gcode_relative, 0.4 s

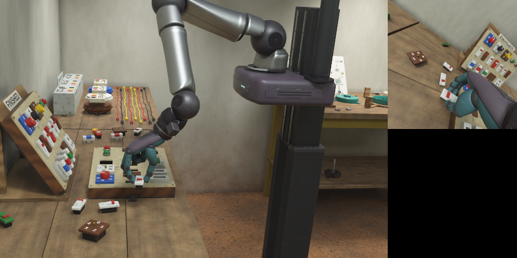R 482 273 93, 0 0 -100, 99 -15 0, 19, tips 15 30 124, 24 64 125, 6 65 125, -10 42 57, -22 41 51. Base. Camera 549 1355 559, -18 -94 -28, -98 17 6

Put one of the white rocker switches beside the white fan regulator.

G91 G1 X3.0 Y-39.8 Z0.0 A-0.1 B-0.4 C-15.9 S4.1
